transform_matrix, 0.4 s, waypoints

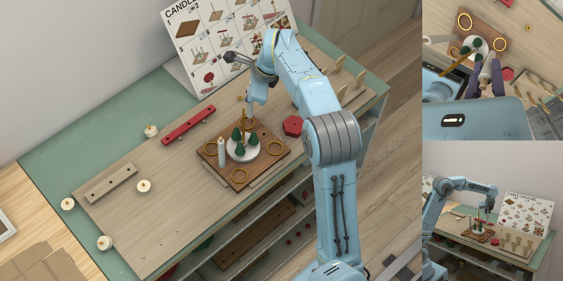R 558 -181 208, 26 23 -94, 67 -74 1, 16. Base. Camera -111 452 1400, 44 -32 -84, -65 -76 -5
matrix: 0.695 0.669 0.265 0.558 0.628 -0.744 0.229 -0.181 0.350 0.007 -0.937 0.208; gripper: 0.016
base: 0.000 0.000 0.000

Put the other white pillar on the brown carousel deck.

matrix: 0.697 0.668 0.262 0.513 0.628 -0.745 0.227 -0.213 0.347 0.006 -0.938 0.162; gripper: 0.000
